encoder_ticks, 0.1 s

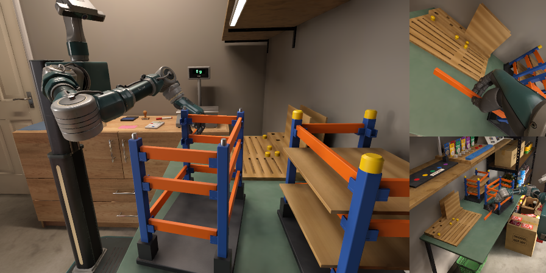R joints 71 52 -66 119 51 -89 65, 533 -143 150, -3 0 -100, 100 -8 -3, 3, tips 15 37 124, 23 55 125, 6 55 125, -10 42 56, -22 41 51. Torso joints 740. Base. Camera 630 -951 400, -7 95 -31, 100 6 -2
2856,2635,1292,3402,2626,1039,2790,3,15,37,124,23,55,125,6,55,125,-10,42,56,-22,41,51,740,0,0,2048

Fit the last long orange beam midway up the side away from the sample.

2852,2743,1325,3456,2687,1046,2765,0,18,55,117,22,47,122,5,47,121,-10,42,56,-21,41,52,741,0,0,2048
